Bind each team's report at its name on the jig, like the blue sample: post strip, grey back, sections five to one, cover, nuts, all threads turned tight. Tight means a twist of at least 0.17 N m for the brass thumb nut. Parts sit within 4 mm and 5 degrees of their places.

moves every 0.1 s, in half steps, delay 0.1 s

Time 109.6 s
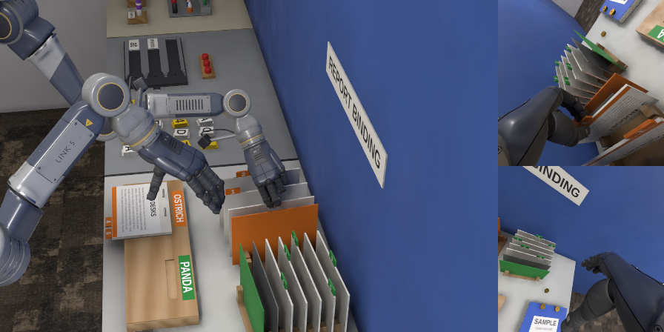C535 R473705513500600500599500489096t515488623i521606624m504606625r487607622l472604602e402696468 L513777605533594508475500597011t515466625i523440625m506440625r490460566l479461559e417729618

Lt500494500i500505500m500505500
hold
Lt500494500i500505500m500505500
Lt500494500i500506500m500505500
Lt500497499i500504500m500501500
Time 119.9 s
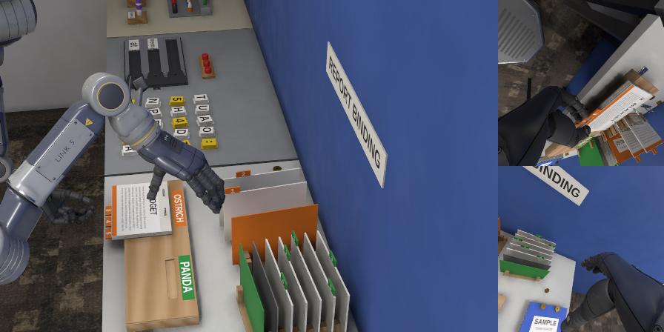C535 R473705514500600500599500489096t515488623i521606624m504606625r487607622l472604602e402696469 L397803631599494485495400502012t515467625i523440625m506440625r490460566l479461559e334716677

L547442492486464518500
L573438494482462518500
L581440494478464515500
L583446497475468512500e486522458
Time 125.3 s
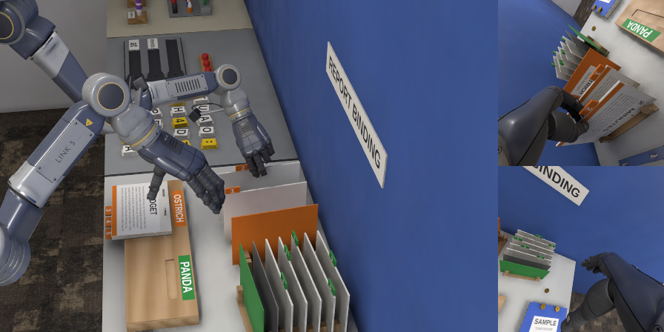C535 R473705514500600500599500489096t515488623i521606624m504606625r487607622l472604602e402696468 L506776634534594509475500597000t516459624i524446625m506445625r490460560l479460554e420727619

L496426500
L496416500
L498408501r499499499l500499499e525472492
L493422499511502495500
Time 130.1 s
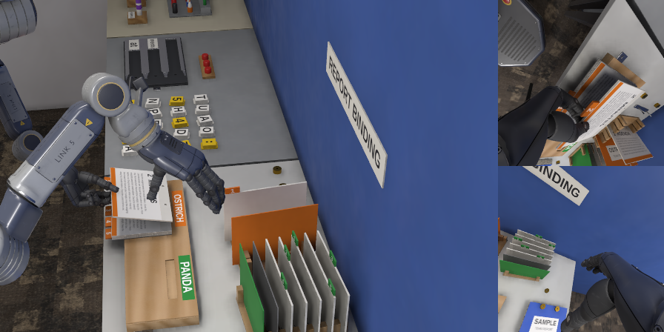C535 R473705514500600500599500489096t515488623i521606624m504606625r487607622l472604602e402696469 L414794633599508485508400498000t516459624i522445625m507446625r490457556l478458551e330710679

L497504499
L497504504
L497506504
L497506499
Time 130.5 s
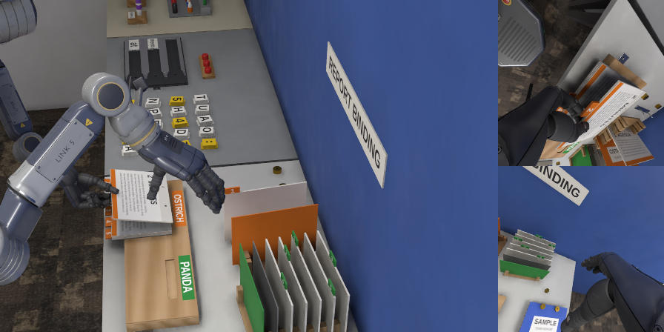C535 R473705514500600500599500489096t515488623i521606624m504606625r487607622l472604602e402696469 L414795633599508485508400498000t516459624i522445625m507446625r490457556l478458551e330710679

hold
hold
L498500501
hold
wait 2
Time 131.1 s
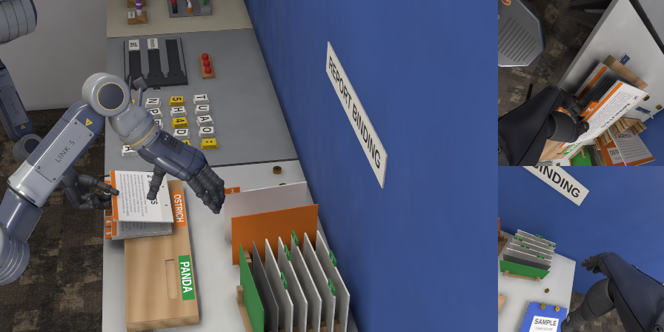C535 R473705514500600500599500489096t515488623i521606624m504606625r487607622l472604602e402696469 L414796633599508485508400498000t516459624i522445625m507446625r490457556l478458551e331711679

hold
L497500499
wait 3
L496500500500504500500
L495500498500506500500
L498500501500504500500
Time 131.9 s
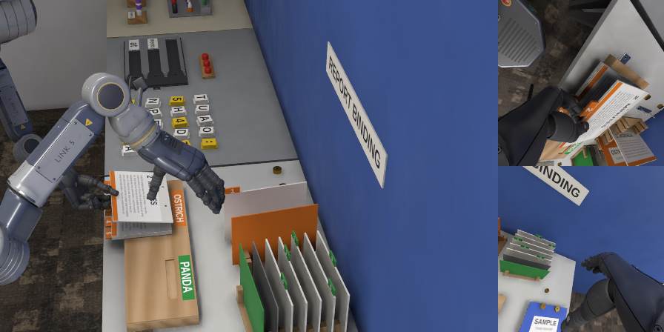C535 R473705514500600500599500489096t515488623i521606624m504606625r487607622l472604602e402696469 L414797633598508483508400498000t516459624i522445625m507446625r490457556l478458551e331711679

hold
L499498503
L496498502
hold
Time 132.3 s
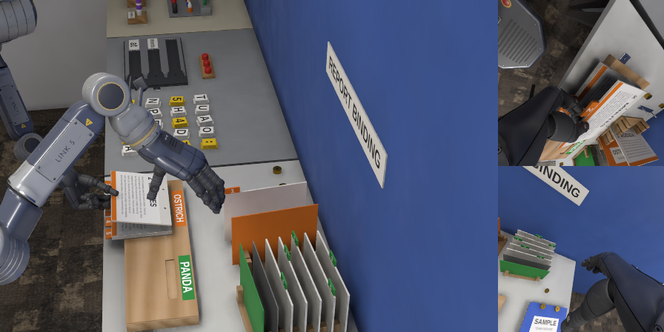C535 R473705514500600500599500489096t515488623i521606624m504606625r487607622l472604602e402696469 L414797633598508482508400498000t516459624i522445625m507446625r490457556l478458551e332711680

L496500497t501476489i499512495m498509495
hold
L498498501
L498498501m500508496
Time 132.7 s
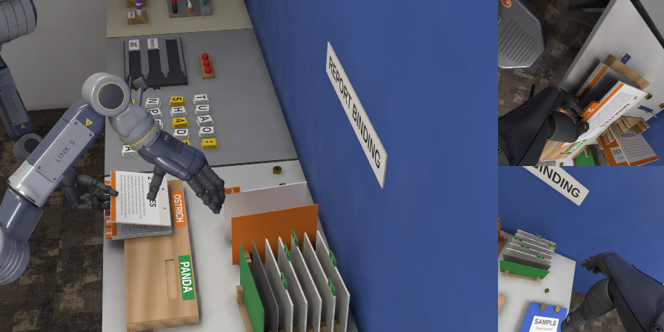C535 R473705514500600500599500489096t515488623i521606624m504606625r487607622l472604602e402696469 L414797633598508482508400498000t515459624i524445625m505446625r490457556l478458551e332711680

hold
hold
L499498498
L501498497
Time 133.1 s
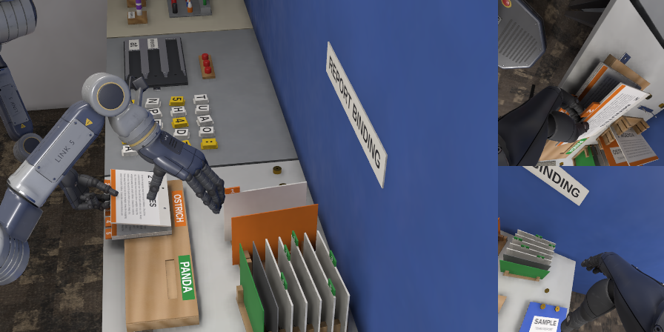C535 R473705514500600500599500489096t515488623i521606624m504606625r487607622l472604602e402696469 L414797633598508482508400498000t515459624i524445625m506446625r490457556l478458551e332710680

L502500499
L502500504
hold
L497498504
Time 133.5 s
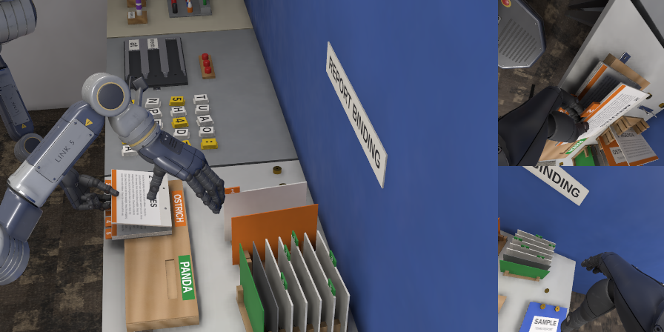C535 R473705514500600500599500489096t515488623i521606624m504606625r487607622l472604602e402696469 L414797633598508482508400498000t515459624i524445625m506446625r490457556l478458551e332711680

L496498500
L495500498
L497500499
hold
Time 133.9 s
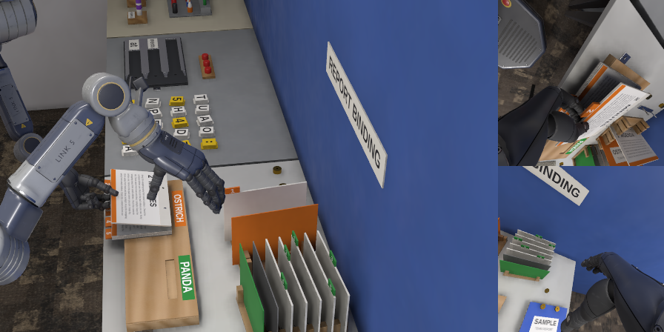C535 R473705514500600500599500489096t515488623i521606624m504606625r487607622l472604602e402696469 L414797633598508482508400498000t515459624i524445625m506446625r490457556l478458551e332711680

L500498500
hold
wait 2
L499494503502498499500
L500490504500496500500
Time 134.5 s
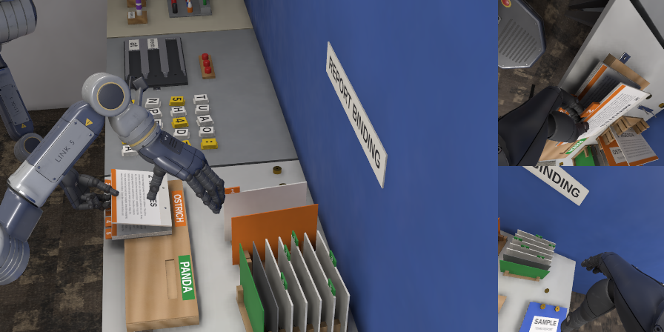C535 R473705514500600500599500489096t515488623i521606624m504606625r487607622l472604602e402696469 L414796633598508482508400498000t515459624i524445625m506446625r490457556l478458551e332711680

L499486503500496500500
L498484501
L498486501
L497486499
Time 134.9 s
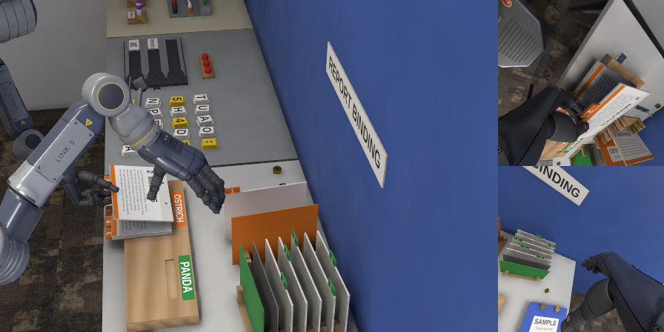C535 R473705514500600500599500489096t515488623i521606624m504606625r487607622l472604602e402696469 L414794634598508484508400498000t515459624i524446625m506445625r490457556l478458551e330709679

hold
hold
L500498500
hold
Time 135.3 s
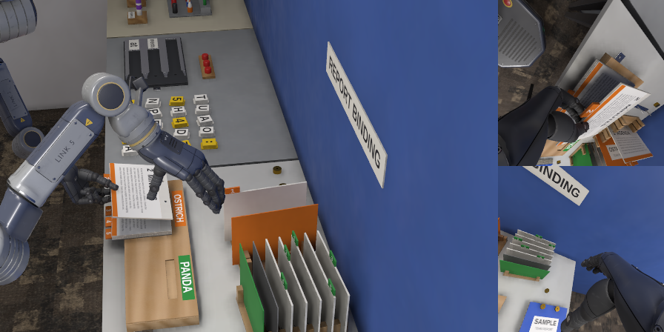C535 R473705514500600500599500489096t515488623i521606624m504606625r487607622l472604602e402696469 L414792634598508484508400498000t515459624i524446625m506446625r490457556l478458551e329708680

L498498501499500498500
L497500499496502500500
L497502499492504502500
L498502501490504503500
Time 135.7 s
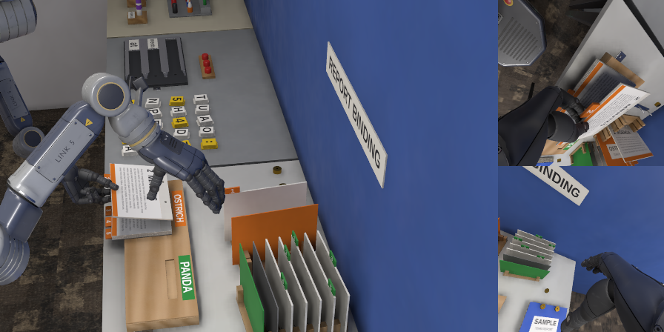C535 R473705514500600500599500489096t515488623i521606624m504606625r487607622l472604602e402696469 L414792634598508483508400500000t515459624i524446625m506446625r490457556l478458551e330708680

L498502501491504504500
L498504501495502503500
L498506501
L497508499
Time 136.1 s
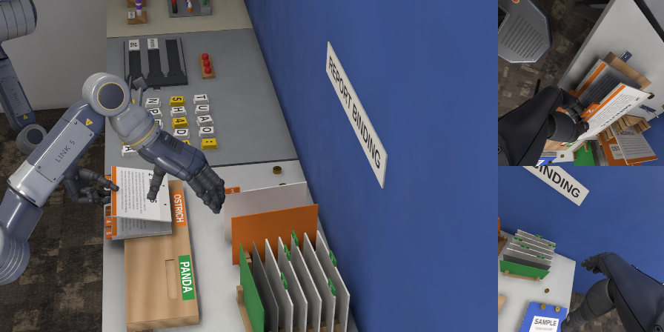C535 R473705514500600500599500489096t515488623i521606624m504606625r487607622l472604602e402696469 L414793634598510481511401505000t515459624i524446625m506445625r490457556l478458551e332707683

L497508499
L499506498
L499504498
L498504501t503476489
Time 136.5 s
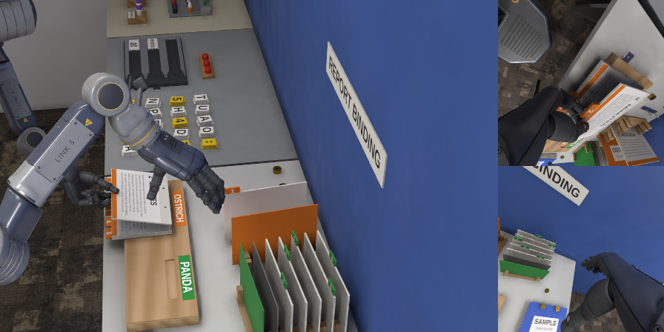C535 R473705514500600500599500489096t515488623i521606624m504606625r487607622l472604602e402696469 L414795633598509480511401505000t515459624i524446625m506446625r490457556l478458551e333708683

L497506504
L497508504
L498510501
L499506498
